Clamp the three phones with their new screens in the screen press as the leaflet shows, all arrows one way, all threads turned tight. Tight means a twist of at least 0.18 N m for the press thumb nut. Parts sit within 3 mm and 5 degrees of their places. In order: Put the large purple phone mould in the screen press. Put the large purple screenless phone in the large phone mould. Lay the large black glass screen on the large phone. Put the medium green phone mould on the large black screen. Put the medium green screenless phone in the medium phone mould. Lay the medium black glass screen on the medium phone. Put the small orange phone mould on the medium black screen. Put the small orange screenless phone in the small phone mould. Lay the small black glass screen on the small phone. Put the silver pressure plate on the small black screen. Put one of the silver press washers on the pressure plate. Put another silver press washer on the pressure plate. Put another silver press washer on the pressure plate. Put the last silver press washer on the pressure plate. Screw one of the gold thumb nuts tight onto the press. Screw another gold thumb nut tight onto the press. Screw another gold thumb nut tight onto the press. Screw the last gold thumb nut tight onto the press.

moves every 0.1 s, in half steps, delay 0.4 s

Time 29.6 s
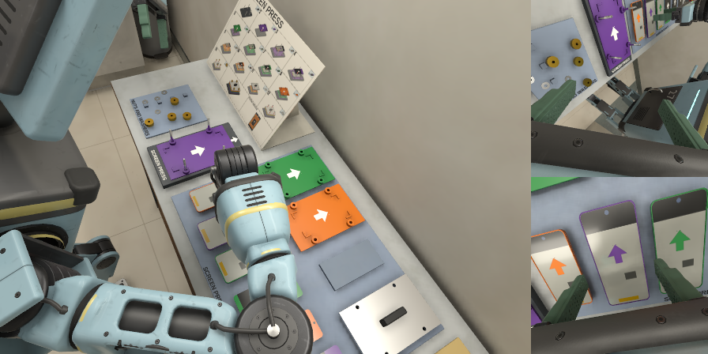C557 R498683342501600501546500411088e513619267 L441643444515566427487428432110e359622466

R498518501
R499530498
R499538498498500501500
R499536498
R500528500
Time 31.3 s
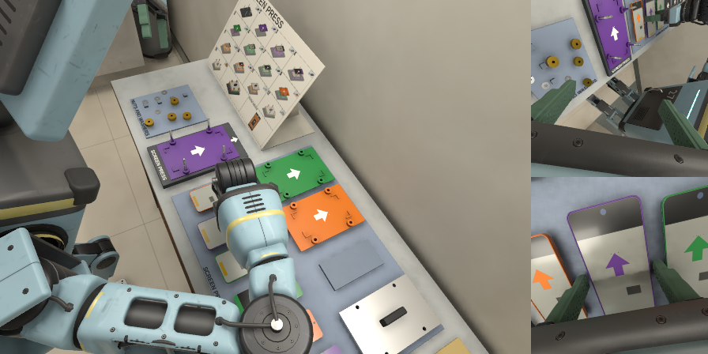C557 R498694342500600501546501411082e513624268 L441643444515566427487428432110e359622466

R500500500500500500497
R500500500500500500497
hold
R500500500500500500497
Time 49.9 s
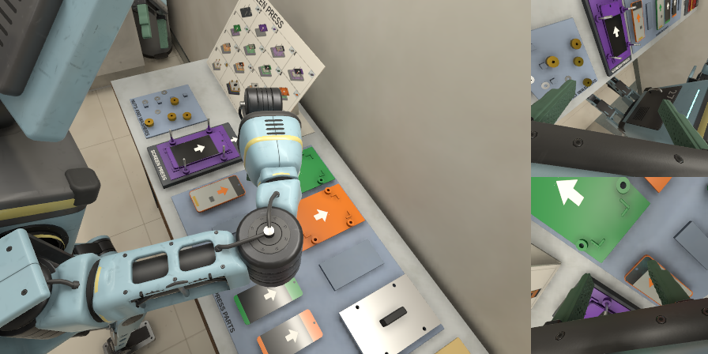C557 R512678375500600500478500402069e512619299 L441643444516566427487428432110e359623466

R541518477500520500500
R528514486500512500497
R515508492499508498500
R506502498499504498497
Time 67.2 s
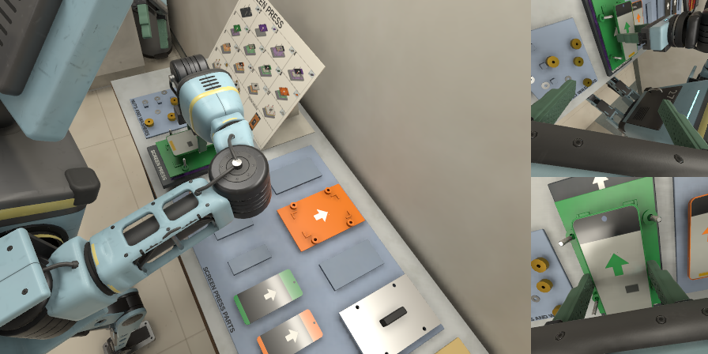C557 R471682397500600500545500411071e500620327 L441643444515566427487428432110e359622466

hold
hold
R500500500
R500502500
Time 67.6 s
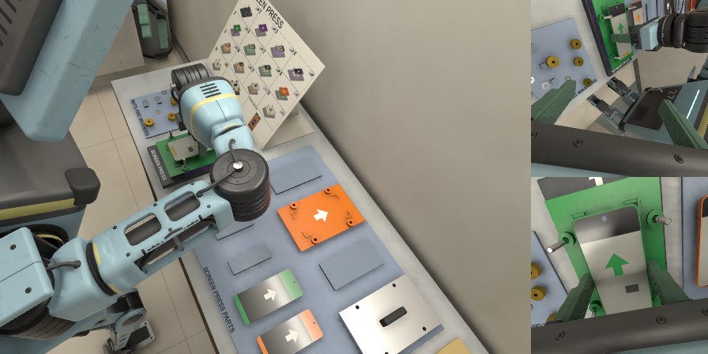C557 R471686397500600500545500411071e500622327 L441643444515566427487428432110e359622466

R499506498
R499510498
R500510500
R500508500
R500506500
R500504500
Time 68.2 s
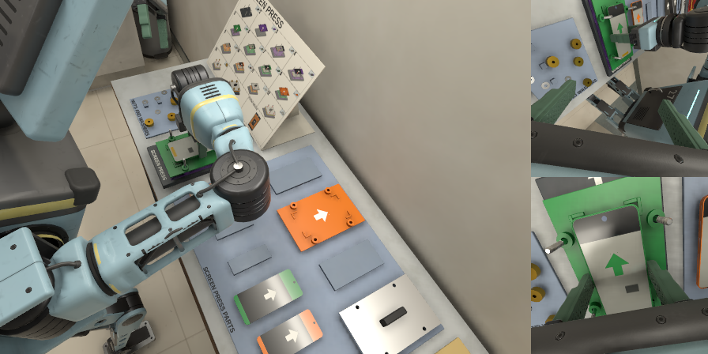C557 R471687397500600500545500411071e500622327 L441643444515566427487428432110e359622466

R500502500
hold
hold
R500500500500500500512
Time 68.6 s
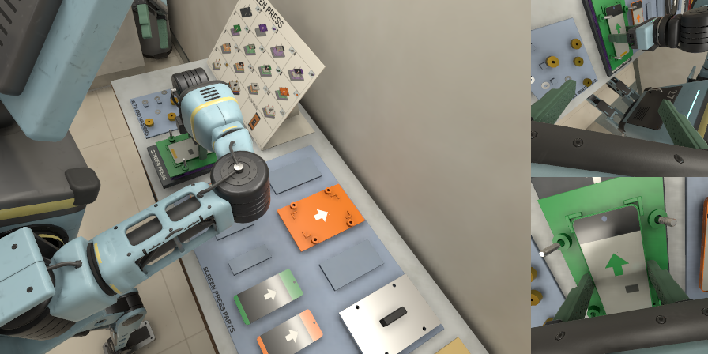C557 R471688397500600500545500411071e500623327 L441643444515566427487428432110e359622466

hold
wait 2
R500494500
R499484498
R503470492
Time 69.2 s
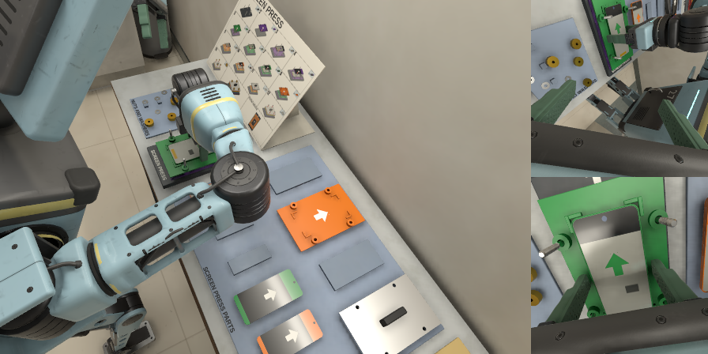C557 R471689397500600500545500411083e500623327 L441643444516566427487428432110e359622466

R510458484
R519456467500500500496
R526466448
R534480430
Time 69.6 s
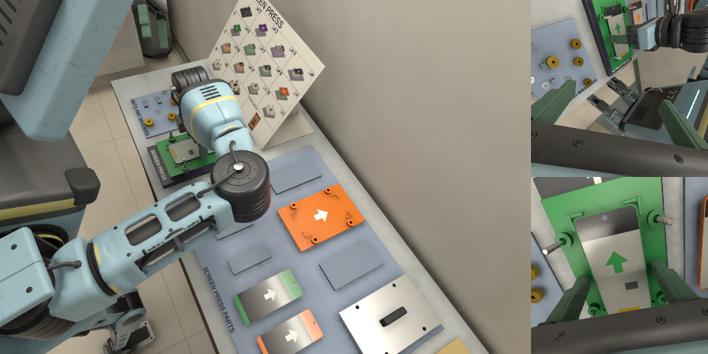C557 R471686397500600500545500411083e500623327 L441643444515566427487428432110e359622466

R544494416
R550504405e536498402
R552508401e529496397
R550506403
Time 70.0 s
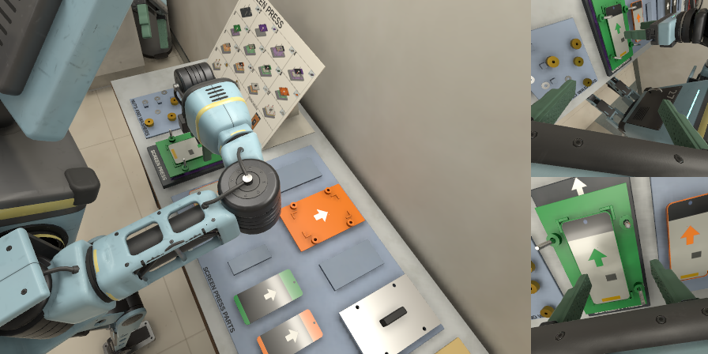C557 R476678386500600501545501411079e506618315 L441643444516566427487428432110e359622466

R550506403
R549510401
R549508401
R550506403
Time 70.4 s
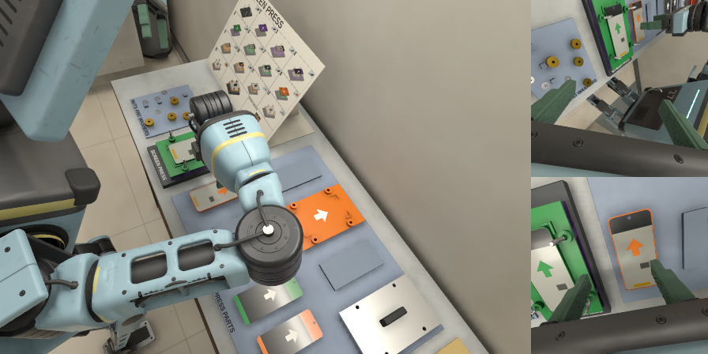C557 R486679368500600501545501411079e512617299 L441643444516566427487428432110e359623466

R550506403e484508391
R550506403e477506395
R550506403
R550508403
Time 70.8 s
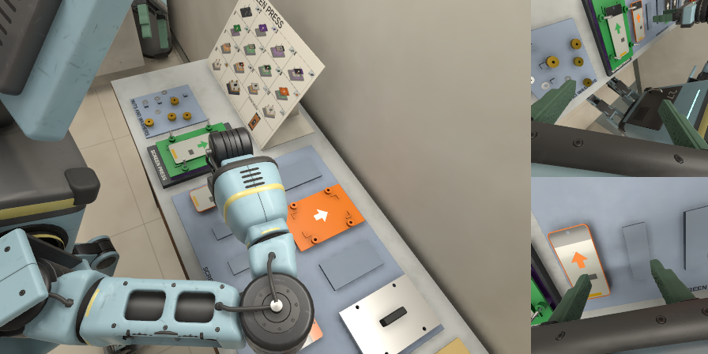C557 R496680347500600501545501411079e514620275 L441643444516566427487428432110e359622466

R550508403
R550506405
R548506410
R539506423
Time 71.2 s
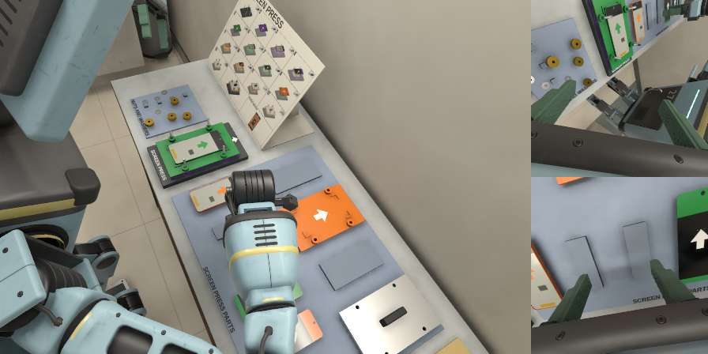C557 R508682323500600501545501411079e507623246 L441643444516566427487428432110e359623466

R527504446
R516502470
hold
R502500499
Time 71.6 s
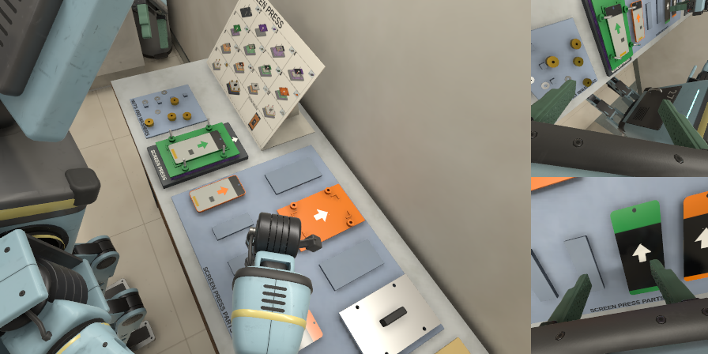C557 R518683303500600500545500411079e497627229 L441643444516566427487428432110e359623466

R501500502500498500500
hold
hold
R500508500
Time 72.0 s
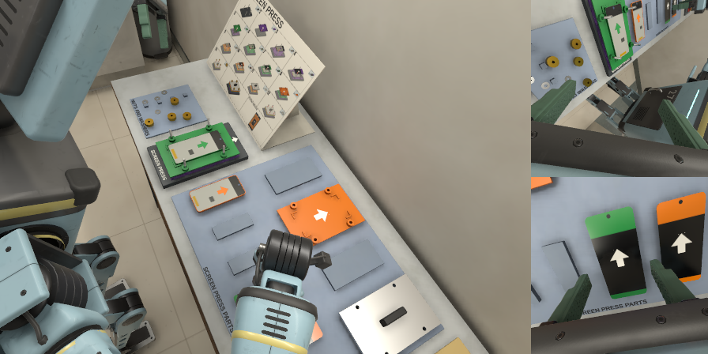C557 R520684299500600500545500411079e495628227 L441643444516566427487428432110e359623466

R500518500
R500530500
R502538499
R502538499
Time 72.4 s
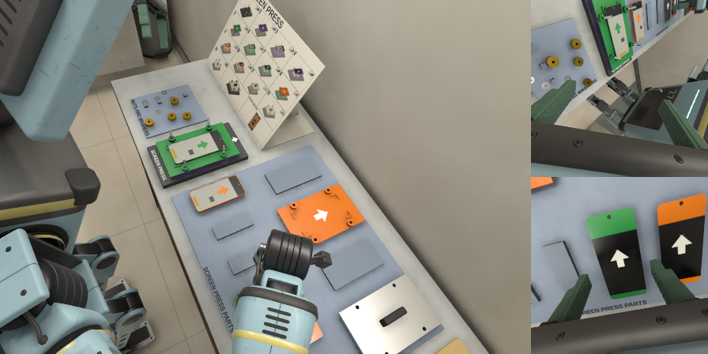C557 R520684300500600500546500411079e495628227 L441643444515566427487428432110e359623466

R500530500
R500518500
R499510498
R500504500
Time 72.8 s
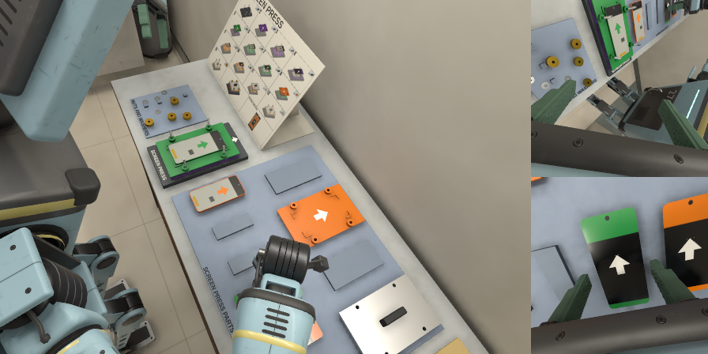C557 R520691299500600500546500411079e495629227 L441643444515566427487428432110e359623466

hold
hold
hold
R500500500500500500497
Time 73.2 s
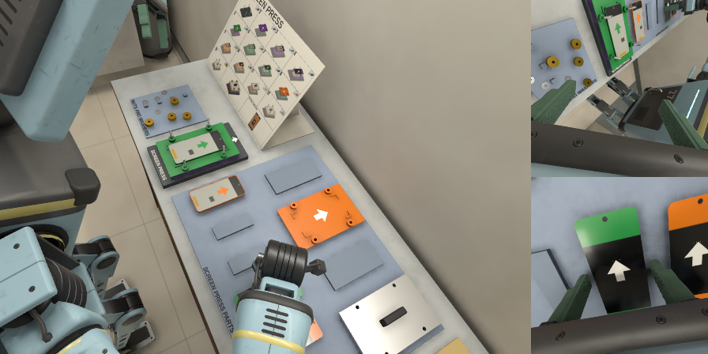C557 R520694299500600500546500411079e495630227 L441643444515566427487428432110e359623466

R500500500500500500496
hold
R500500500500500500497
hold
R500500500500500500497
hold
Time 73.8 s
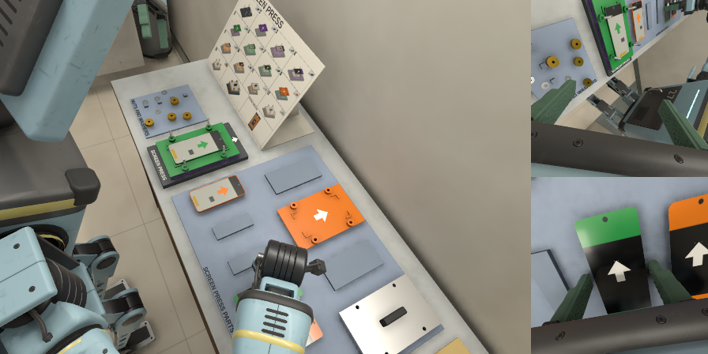C557 R520694299500600500546500411075e495630227 L441643444515566427487428432110e359623466

R500500500500500500497
hold
hold
hold
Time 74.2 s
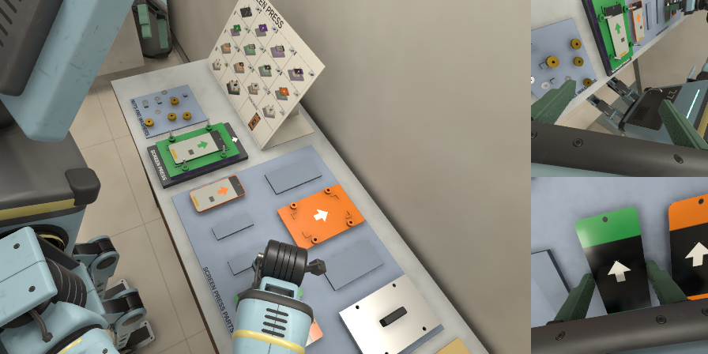C557 R520694299500600500546500411069e495630227 L441643444515566427487428432110e359623466

hold
R498490504
R495480510e505486503
R487468525
R479460540
R468462560
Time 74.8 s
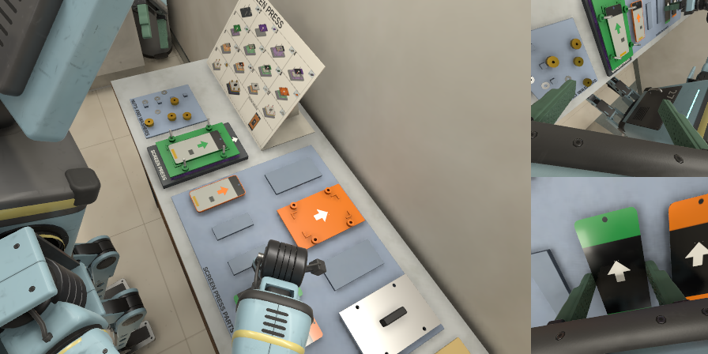C557 R520694300500600500546500411067e495630227 L441643444515566427487428432110e359623466

R460470578
R455478591
R450482597
R450484597e542474599
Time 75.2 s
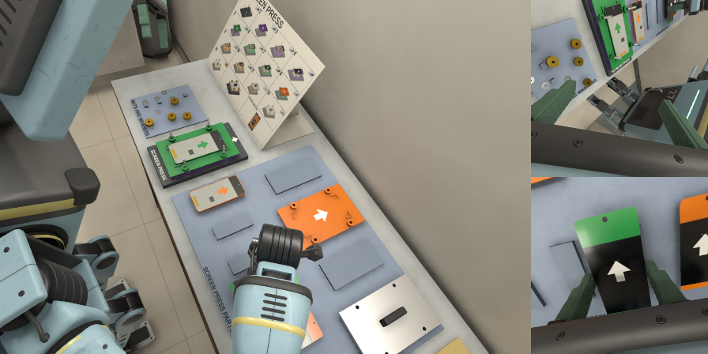C557 R517687306500600500546500411067e498627230 L441643444515566427487428432110e359622466

R450484597
R450482597
R448484599
R450484597
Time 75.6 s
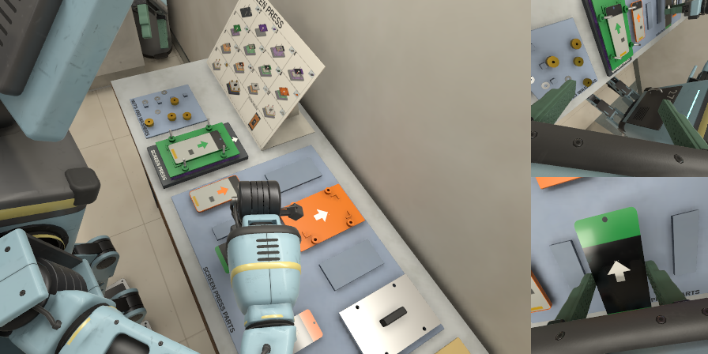C557 R506682329500600500546500411067e509622252 L441643444515566427488428432110e359622466

R451484599e504482611
R451482599e493478613
R450482597
R450484597
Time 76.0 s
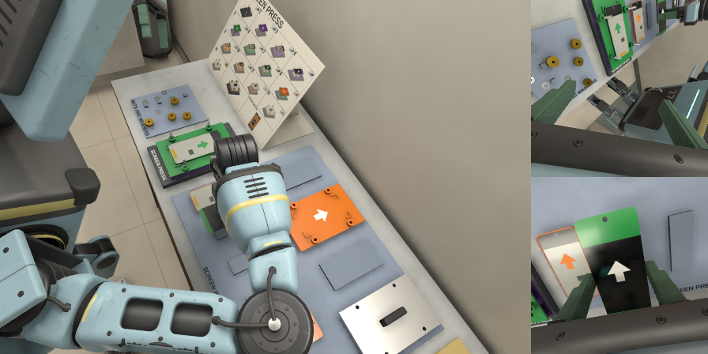C557 R496679347500600500546500411067e513619269 L441643444515566427487428432110e359622466

R451482599
R451486596500502500500
R453488592
R458498580
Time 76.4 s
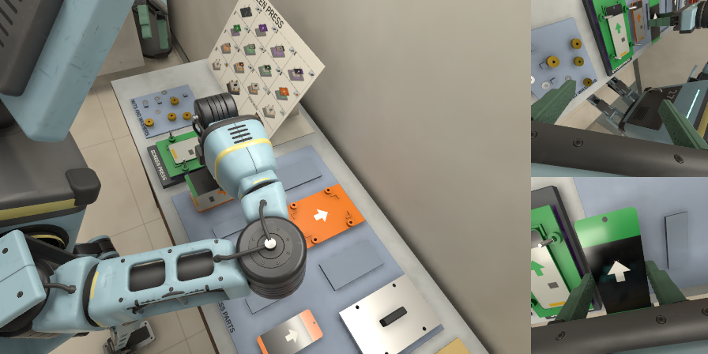C557 R485675368500600500546500411067e512616293 L441643444515566427488428432110e359623466

R468508563
R479524543503500500500
R488536526
R494546511e495516512
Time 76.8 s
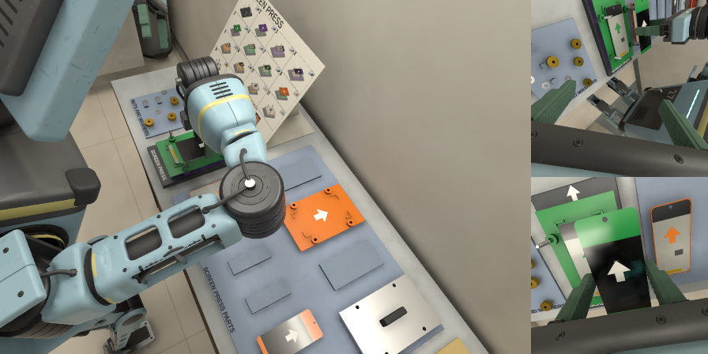C557 R475672389500600499545500411067e505614316 L441643444515566427487428432110e359623466

R498546504
R500536500
R502524499
R500510500
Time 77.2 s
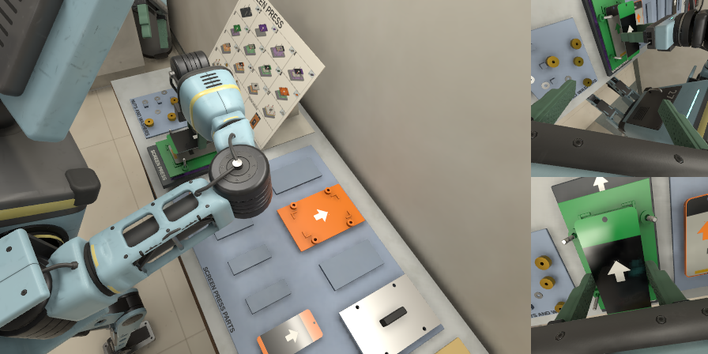C557 R471679397500600500545500411067e500618326 L441643444515566427487428432110e359622466

R500504500
hold
hold
R499502498
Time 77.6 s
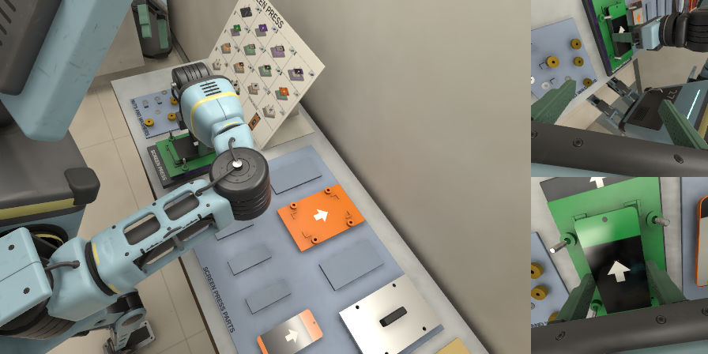C557 R471685397500600501545501411067e500621327 L441643444515566427487428432110e359622466

hold
R500506500
R500506500
R500506500
R500504500
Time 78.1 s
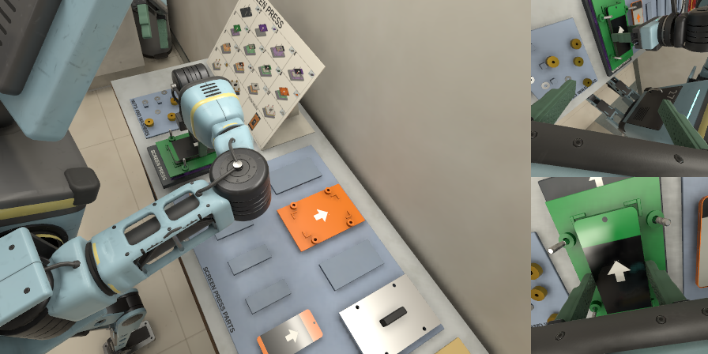C557 R471686397500600501545501411067e500621327 L441643444515566427487428432110e359622466

hold
hold
hold
R500500500500500500512
